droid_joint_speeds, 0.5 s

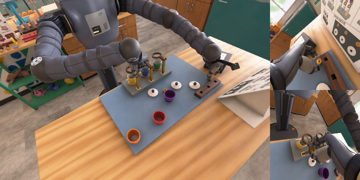R joints 85 23 -79 82 119 -87 -71, 481 -20 166, 0 -1 -100, -65 76 -1, 18, tips 14 29 124, 24 62 126, 6 62 125, -9 40 60, -21 40 54. L joints 79 18 -81 36 43 -96 107, 699 343 53, 0 0 -100, 0 -100 0, 36, tips 15 -21 124, 24 -72 125, 6 -72 126, -10 -40 66, -21 -39 60. Torso joints 701. Base. Camera 860 -269 589, -54 32 -78, 61 78 -10

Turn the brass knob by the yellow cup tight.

[0.24, 0.45, -0.34, 0.86, -0.88, 1.02, 2.28, 0.97, 0.001, 0.002, 0.000, 0.000, 0.000, 0.000, 0.000, -0.003, -0.001, -0.001, 0.003, -0.005, -0.001, 0.003, -0.005, 0.00, -0.01, 0.00, -0.01, 0.00, 0.01, 0.00, 0.63, 0.000, 0.000, 0.000, 0.000, 0.000, 0.000, 0.000, 0.000, 0.000, 0.000, 0.000, 0.000, 0.000, 0.000, 0.000, 0.002, 0.000, 0.000, 0.000]
